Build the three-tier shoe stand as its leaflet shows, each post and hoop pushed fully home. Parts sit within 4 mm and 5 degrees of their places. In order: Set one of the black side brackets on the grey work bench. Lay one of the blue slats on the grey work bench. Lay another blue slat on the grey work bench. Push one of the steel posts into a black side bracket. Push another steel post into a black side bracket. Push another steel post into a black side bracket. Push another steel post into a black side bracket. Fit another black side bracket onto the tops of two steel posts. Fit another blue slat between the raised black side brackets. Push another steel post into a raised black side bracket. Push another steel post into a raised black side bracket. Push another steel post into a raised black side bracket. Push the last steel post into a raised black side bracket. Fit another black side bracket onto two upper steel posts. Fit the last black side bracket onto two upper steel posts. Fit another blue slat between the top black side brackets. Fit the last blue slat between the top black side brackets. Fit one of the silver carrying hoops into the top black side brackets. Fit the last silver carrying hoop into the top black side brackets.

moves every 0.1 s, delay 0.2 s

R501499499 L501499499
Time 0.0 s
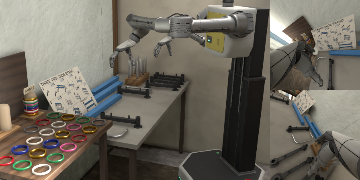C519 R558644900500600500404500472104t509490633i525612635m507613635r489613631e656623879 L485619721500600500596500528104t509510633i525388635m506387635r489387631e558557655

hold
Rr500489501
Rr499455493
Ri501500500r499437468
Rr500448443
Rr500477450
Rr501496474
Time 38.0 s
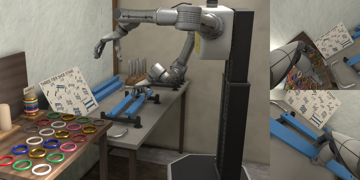C519 R511686757500600500405500532040t514521634i526577635m507577635r489547560e578653824 L471598672493600502595507469104t509510633i525388635m506387635r489387631e558541601

R501508500t501526494
R501509501t501526494
R501508501t501526494
R501507501t501526493
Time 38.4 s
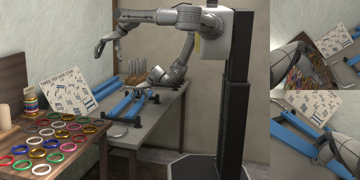C519 R511690757500600500405500532040t514521634i526577635m507577635r489547560e580653824 L471598672493600502595507469104t509510633i525388635m506387635r489387631e558541601

Rt501526493m499488496
R501501501500499500500t501526493
Rt501526494
Rt501526494
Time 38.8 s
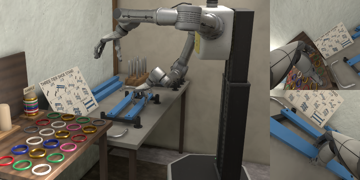C519 R511692757500600501405500531040t514521634i526577635m507577635r489547560e580653824 L471598672493600502595507469104t509510633i525388635m506387635r489387631e558541601

Rt501520495i499491498m500491497
Rt500507499i500497500m500497499
Rt500499500i500501500m500501500
hold
Ri500501500m500501500
Rt500499500i500501500m500501500
Rt500498500i500503500m500503500
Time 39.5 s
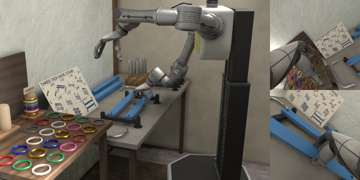C519 R511692757500600501405500531044t513519634i527579635m507579635r489547560e580653824 L471598672493600502595507469104t509510633i525388635m506387635r489387631e558541601

Rt499494500i500507500m500507500r500499503
Rt499494500i499508500m500508500r500497506
R501499500t499496500r500497507
Rt500499500r500498507
hold
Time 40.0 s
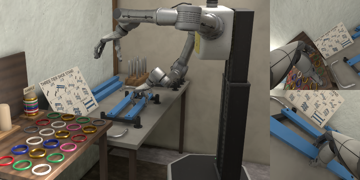C519 R511693757500600501405500531057t513514634i526586635m507586635r489545565e580653824 L471598672493600502595507469104t509510633i525388635m506387635r489387631e558541601

Rr500500503
hold
Rr500500501
hold
hold
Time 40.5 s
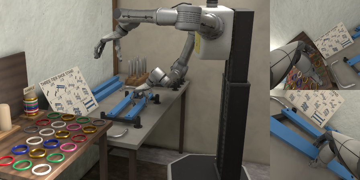C519 R511692757500600501405500531059t512513634i526588635m507588635r489543571e580653824 L471598672493600502595507469104t509510633i525388635m506387635r489387631e558541601

R501488501
R501476502
R501470508e492496504
R500470517t500502500i500498500m500499500e492495512
R499476533t501505500i500495500m500495500e499493524
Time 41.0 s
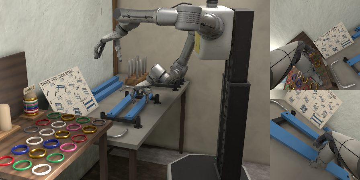C519 R511683759500600500405500531059t512513634i526588635m507588635r489543571e579653825 L471598672493600502595507469104t509510633i525388635m506387635r489387631e558541601

R499483546t501508500i500492500m500492500e506491535
R499488552t502510500i500490500m500490500e510489541
R499490553t500502500i500499500m500499500e512487542
R499491553t501510498i500495499m500496499r500500498e514484542
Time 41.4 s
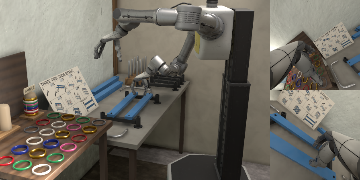C519 R510676778500600500405500531040t514522634i526578635m507578635r489543571e581649839 L471598673493600502595507469104t509510633i525388635m506387635r489387631e558541601

R499491552500499500500t500501500i500498500m500498500r500500501e516481542
R500492553t500503500i500496500m500496500r500500501e518479542
R500492553t500502500i500499500m500499500r500500501e518476541
R500491552500499500500t501514497i499494499m500494498r500500497
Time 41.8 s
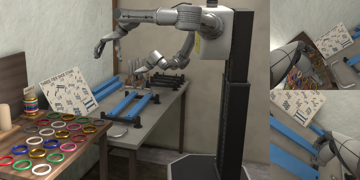C519 R509673798500600500405500530035t514525634i526576635m507577635r489543571e588641857 L471598672493600502595507469104t509510633i525388635m506387635r489387631e559541601

R499490552t500501500i500499500m500499500r500500499
R499489553501499501500t500503500i500498500m500498500
R500489553t499493502i501502501m500502502r500500502e519466535
R500489552500499500500m500501501
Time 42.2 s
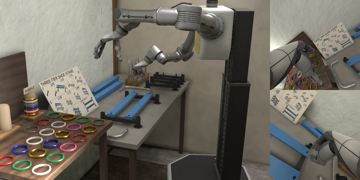C519 R509669820500600500404500529027t515531633i525573635m507574634r489543570e597629874 L471598673493600502595507469104t509510633i525388635m506387635r489387631e559541601

R500488551
R500487551500499500500i500501500
R500486551500499501500
R500486551500499501500
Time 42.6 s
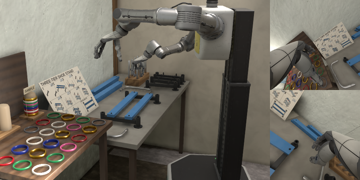C519 R508664842501600500404501527032t515527634i526574636m507575635r489543571e605613887 L471598673493600502595507469104t509510633i525388635m506387635r489387631e558541601

R500486552e514458519
R500485552500499500500
R500485551
R500485550500499501500
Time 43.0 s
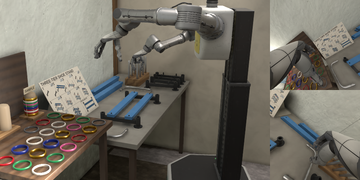C519 R508658864500600500403501525032t515527634i526575636m507575635r489543571e612595895 L471598673493600502595507469104t509510633i525388635m506387635r489387631e558541601

R500485550501499501500
R501486549
R501487547
R500490542500500500500
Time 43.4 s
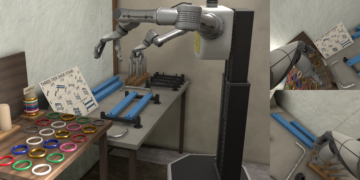C519 R507652888500600500403500524032t515527634i526575636m507575635r489543571e616579899 L471598673493600502595507469104t509510633i525388635m506387635r489387631e558541601

R500492535
R501497526
R501500517
R501501509
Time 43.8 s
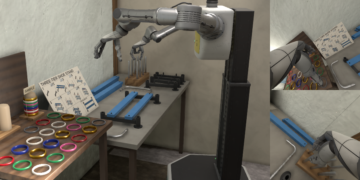C519 R507650901500600499403500524032t515527634i526575636m507575635r489543571e615570900 L471598673493600502595507469104t509510633i525388635m506387635r489387631e558541601

R501500504
hold
hold
hold
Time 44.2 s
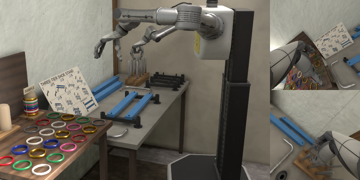C519 R507650904500600500403500524032t515527634i526575636m507575635r489543571e615570900 L471598673493600502595507469104t509510633i525388635m506387635r489387631e558541601

R501499499500499500500
R501501499
R501509499
R501518499
R501526499
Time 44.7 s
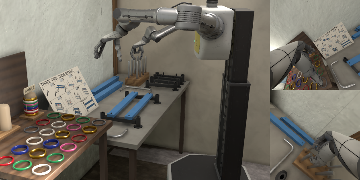C519 R507652904500600500403500523032t515527634i526575636m507575635r489543571e615572900 L471598673493600502595507469104t509510633i525388635m506387635r489387631e558541601

R501531499
R501533499
R501532499
R501529499
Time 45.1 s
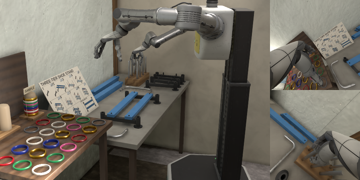C519 R507665904500600499403501523032t515527634i526575636m507575635r489543571e614584898 L471598673493600502595507469104t509510633i525388635m506387635r489387631e558541601

R501524499
R502519498
R502513499
R501506499
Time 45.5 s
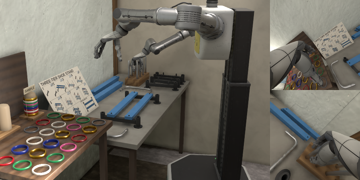C519 R507676903500600499403500523032t515527634i526575636m507575635r489543571e614593896 L471598673493600502595507469104t509510633i525388635m506387635r489387631e558541601

hold
R501499500501500500500
R501499500t500503500i500498500m500498500
Rt501506500i500495500m500495500
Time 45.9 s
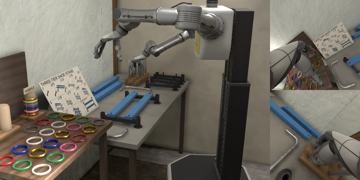C519 R507678903500600500403500523032t515527634i526575636m507575635r489543571e614595895 L471598673493600502595507469104t509510633i525388635m506387635r489387631e558541601

Ri500495500m500495500
Rt501505500i500494500m500495500
Rt501504500i500494500m500495500
Rt501504500i500494500m500495500
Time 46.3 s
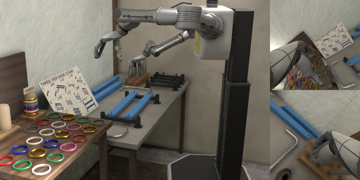C519 R507678903500600500403500523021t516533634i526569636m507569635r489543571e614595895 L471598673493600502595507469104t509510633i525388635m506387635r489387631e558541601

Rt501504500i500494500m500495500
Rt501505500i500494500m500495500
Rt500499500i500494500m500494500
Ri499493500m500500499
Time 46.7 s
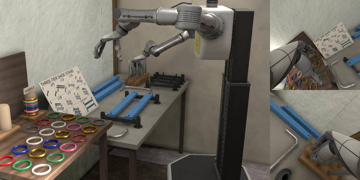C519 R507678903500600500403500523011t516536635i526562636m507564636r489543571e614595895 L471598673493600502595507469104t509510633i525388635m506387635r489387631e558541601

Rt501507498i499498499m500498498
Rt502516496i499498498m499496498r500500497
R501498500t502517495i499498497m499495498
R501490500t501513496i499495498m500494498r500500497
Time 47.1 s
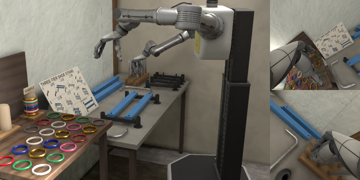C519 R507678903500600500403500523008t516537634i526560636m507563635r489543571e614595895 L471598673493600502595507469104t509510633i525388635m506387635r489387631e558541601

R500481499t501512496m500493497r500500497
R500476499t501512496i498494498r500500497
R501475499t501513496r500500497e500478506
R501477499t501514496r500501497
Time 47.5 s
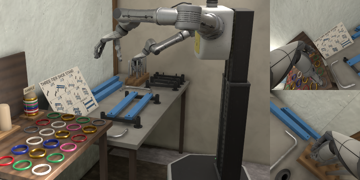C519 R507672904500600500403500523007t516538634i526559635m507563635r489544566e614591897 L471598673493600502595507469104t509510633i525388635m506387635r489387631e558541601

R501480500t501515495i499493498m500492497r500501497
R501487500t501517494i499492497r500501497
Rt501517494r500501497
Rt501517494i498493497m499491496
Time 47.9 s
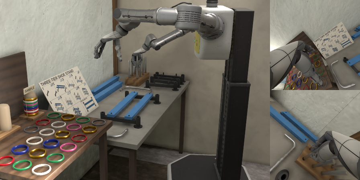C519 R507665904500600500403500523007t516538634i526559636m507563636r489545563e615583898 L471598673493600502595507469104t509510633i525388635m506387635r489387631e558541601

Rt501517494r500501499
Rt501516494r500501499
Rt501516494
R501499498t501516494
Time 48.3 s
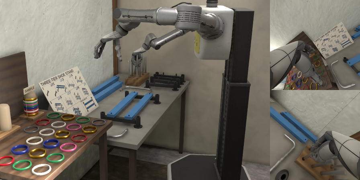C519 R507665904500600500403500523007t517538634i526559635m506562635r489546560e615583898 L471598673493600502595507469104t509510633i525388635m506387635r489387631e558541601

Rt501516494
Rt501516494
Rt500516494
Rt500516495
R501498499t500517495
R501496493500499500500t500517495
R501493481500497500500t500517494
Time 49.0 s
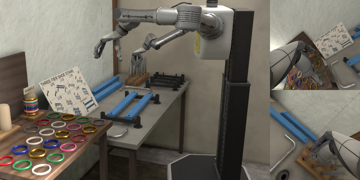C519 R507665903500600500403500523007t516538634i526559635m506562635r489546560e615583898 L471598673493600502595507469104t509510633i525388635m506387635r489387631e558541601

R501491467500494501500t500517494
R501490456500492501500t500516494
R501490449500490500500t500516494
R500489446500488500500t500516494
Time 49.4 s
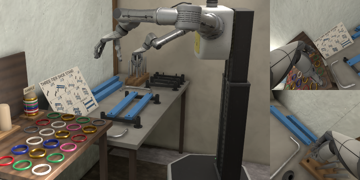C519 R507662891499600500401499515007t516538634i526559635m506562635r489546560e616583898 L471598673493600502595507469104t509510633i525388635m506387635r489387631e558541601

R500490445499486500500t500516494
R500491445499485500500t500516494
R500490445499485500500t500516495
R501490445500484500500t499516495
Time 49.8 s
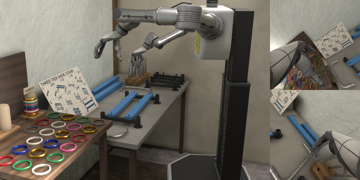C519 R507657865499600501400499493007t516538634i526559635m506562635r489546560e613585898 L471598673493600502595507469104t509510633i525388635m506387635r489387631e558541601

R501491445500483499500t499516495
R501491445499482499500t499517495
R501491445499481500500t499517494
R501492444499481500500t499516494
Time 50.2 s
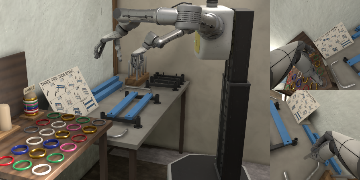C519 R507654844500600501404500472007t516538634i526559635m506562635r489546560e605588897 L471598673493600502595507469104t509510633i525388635m506387635r489387631e558541601

R500493445499481500500t499516494
R500493445499481500500t499516494
R501494446499481500500t499516495
R501494446499480500500t499516495
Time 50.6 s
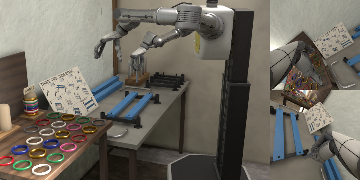C519 R507651821499600501416500446007t516538634i526559635m506562635r489546560e593595894 L471598673493600502595507469104t509510633i525388635m506387635r489387631e558541601

R500495447500480500500t499516495
R501496447500481500500t499516494
R501496447499481500500t498516494
R501497447499481500500t498516494
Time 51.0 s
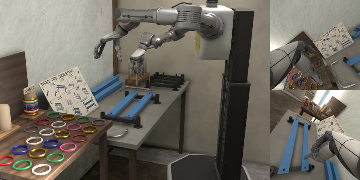C519 R507650798499600501435500424007t516538634i526559635m506562635r489546560e577601887 L471598673493600502595507469104t509510633i525388635m506387635r489387631e558541601

R501498447500481500500t498516495
R501498446500481500500t498516495
R501499445499481500500t498516495
R502500445499481500500t498517494
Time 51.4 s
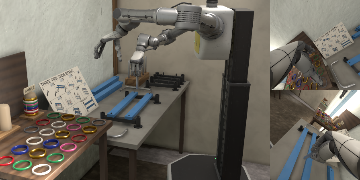C519 R507649774499600501459500409007t516538634i526559635m506562635r489546560e558606874 L471598673493600502595507469104t509510633i525388635m506387635r489387631e558541601

R502500446500482500500t498516494
R502501446500482500500t498516494
R502502446499483500500t498516494
R502503446499484500500t498516495
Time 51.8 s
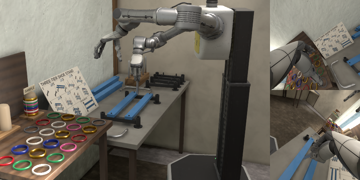C519 R508650751499600501485501401007t516538634i526559635m506562635r489546560e541608857 L471598672493600502595507469104t509510633i525388635m506387635r489387631e559541601

R501504446499485500500t498516495i499494498
R501506446499486500500t497516495
R502508448499487501500t497516494
R502510450500488501500t497516494
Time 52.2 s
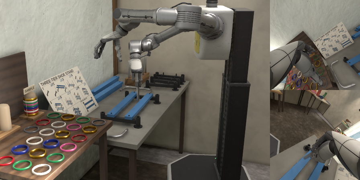C519 R508653727500600501509501400007t516538634i526559635m506562635r489546560e528609835 L471598672493600502595507469104t509510633i525388635m506387635r489387631e559541601

R502513455500490500500t497516494
R501515462499492501500t497516495
R501516473499494501500t497516495
R501515486499496501500t497516495
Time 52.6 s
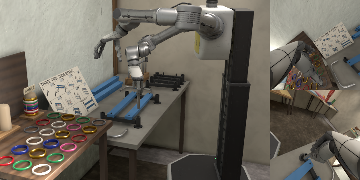C519 R509659707499600501525502403007t517538634i526559635m506562635r489546560e523609815 L471598672493600502595507469104t509510633i525388635m506387635r489387631e558541601

R500512495t497516494
R500507499t497516494
R501502500499500500500t497516494
Rt497516494
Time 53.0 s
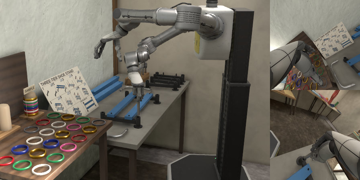C519 R508664702499600501528501404006t517538634i526559635m506562635r489546560e524611810 L471598672493600502595507469104t509510633i525388635m506387635r489387631e558541601

Rt497516494
Rt497516495
Rt497516495
Rt497516495
Rt496516494
R501499502t496516494
R501499503t496516494
Rt496516494
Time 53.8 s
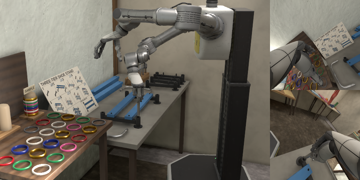C519 R508664702499600500528501404006t517538634i526559635m506562635r489546560e524611810 L471598672493600502595507469104t509510633i525388635m506387635r489387631e558541601

Rt496516494
Rt496516494
Rt496516495
R500502501t496516495
R499505501t496516495
R500505501t496516494
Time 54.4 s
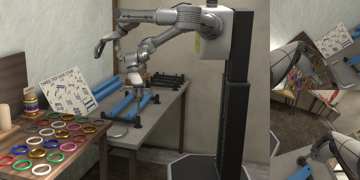C519 R508665703499600500528501404007t516538634i526559635m506562635r489546560e524611810 L471598672493600502595507469104t509510633i525388635m506387635r489387631e558541601

R501504501t496516494
R501504501t496516494
R501503501t496516494
Rt496516494
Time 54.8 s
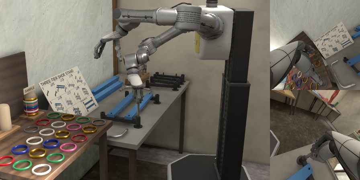C519 R508667703499600500528501404006t517538634i526559635m506562635r489546560e524612810 L471598672493600502595507469104t509510633i525388635m506387635r489387631e558541601

Rt496516494
Rt495516495
Rt495516495
R501500501t495516494
R501503500t495516494
R502507500t495516494
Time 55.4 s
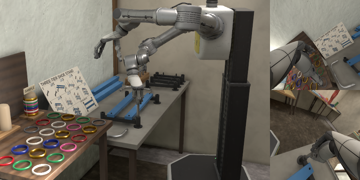C519 R508668703499600500528501404007t517538634i526559635m506562635r489546560e525612810 L471598672493600502595507469104t509510633i525388635m506387635r489387631e558541601

R502508501t495516494
R502508501t495516494
R502508501t495516494
R502508501t495516494
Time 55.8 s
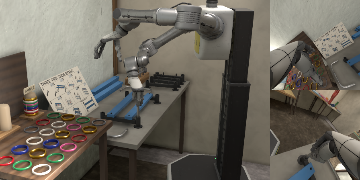C519 R508671703499600500528501404006t517538634i526559635m506562635r489546560e526614809 L471598672493600502595507469104t509510633i525388635m506387635r489387631e558541601

R501505501t495516495
Rt495516495
Rt495516495i498494498
Rt495516495
Rt496512496i499496498m500494497
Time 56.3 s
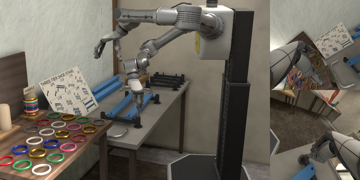C519 R508674703499600500528501404007t516538634i526559635m506562635r489546560e526615809 L471598672493600502595507469104t509510633i525388635m506387635r489387631e558541601

R501501501t499504499i500499499m500498499
Rt500499500i500501500m500501500
hold
Ri500501500m500501500
Rt500499500i500501500m500501500
Rt500497500i500503500m500503500
Rt499493500i500510500m500507500r500499503
Rt499491500i500512500m500509500r500498506
Rt499495500m500506500r500498508
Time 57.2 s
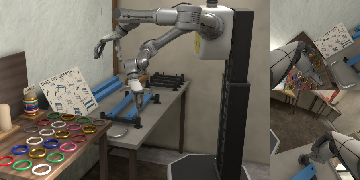C519 R508674703499600500528501404014t516534634i526562635m506566635r489546560e526615809 L471598672493600502595507469104t509510633i525388635m506387635r489387631e558541601

Rr500498507
Ri499501500r500499505
hold
hold
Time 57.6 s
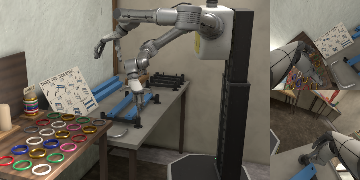C519 R508674703499600500528501404030t515528634i526573635m506573635r489543569e526615809 L471598672493600502595507469104t509510633i525388635m506387635r489387631e558541601

hold
R501487501r500500501
R501475501
R501467500
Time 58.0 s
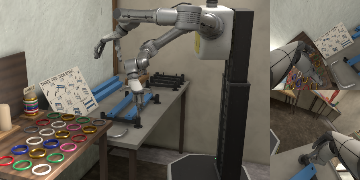C519 R508672703499600500528501404030t515528634i525573635m506573635r489543571e526614809 L471598672493600502595507469104t509510633i525388635m506387635r489387631e558541601

R501466500t500499500i500502500m500502500
R501465501
R501465501
R501466504
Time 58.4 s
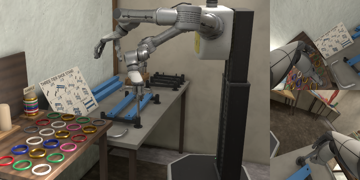C519 R508658703498600500528501404032t515527634i525574635m506575635r489543572e522608811 L471598672493600502595507469104t509510633i525388635m506387635r489387631e558541601

R501469509
R499479523
R498490536
R497497548500501500500
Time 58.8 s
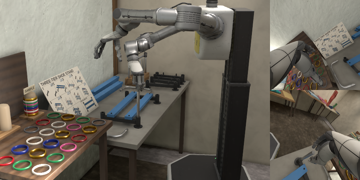C519 R508646707498600500528501404032t515527634i525575635m506575635r489543572e520602816 L471598672493600502595507469104t509510633i525388635m506387635r489387631e558541601

R496500553500502500500
R496502555500505499500
R496502555501507499500
R496503555501509499500
